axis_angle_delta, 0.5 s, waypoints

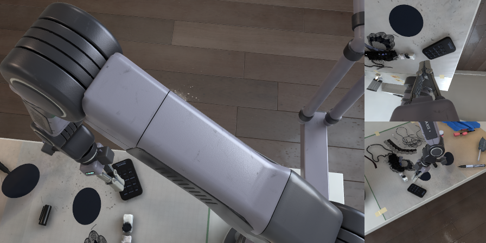R 314 -113 65, -38 23 -90, 5 -96 -27, 0. Camera 172 46 813, 4 -37 -93, -99 -11 0

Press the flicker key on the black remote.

position: -2.0 0.2 -2.9; gripper: 0.0
